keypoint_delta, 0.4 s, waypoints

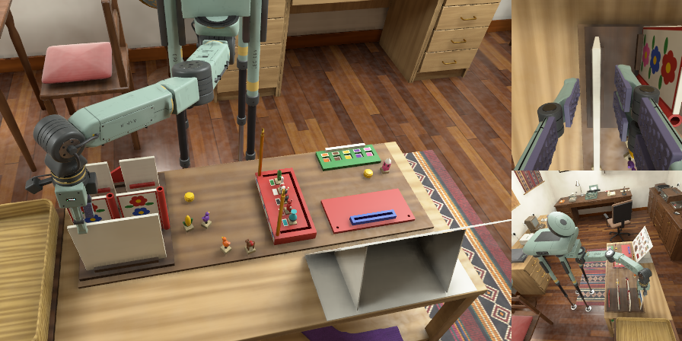R -353 814 583, -7 100 -2, -21 0 98, 32. Base. Camera 1782, 3 74 68, 100 -5 0

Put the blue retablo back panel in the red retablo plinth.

R500582498502501501502501501 B500500500
